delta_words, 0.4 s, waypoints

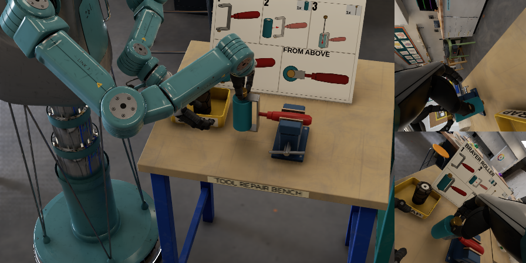R 64 1078 1269, 0 100 -1, 36 1 93, 18, tips 15 30 124, 24 64 125, 6 62 125. L -42 1126 1240, 73 65 21, -28 0 96, 66, tips 15 -6 124, 21 -87 126, 4 -88 126. Base. Camera 1245, -3 69 72, 100 5 0

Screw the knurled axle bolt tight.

R away 1 tipaway 1 cw 51 close 15t502516494i498491497m500491496 L right 1 down 1 tipaway 0 open 1t500500500i500499500m500500500 B500501500
